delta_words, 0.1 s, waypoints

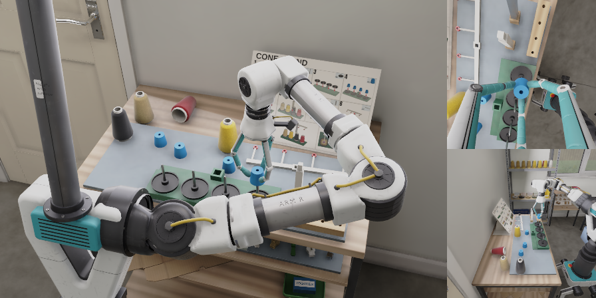R 54 954 944, 0 100 0, -57 0 -82, 29, tips 0 -21 199, 17 10 199, -19 11 199. Base. Camera 1103, -3 68 74, 100 4 0

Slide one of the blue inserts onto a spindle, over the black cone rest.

R right 1 down 12 away 1 tipaway 0 close 14t500510497i488493496m513492496 B500500500
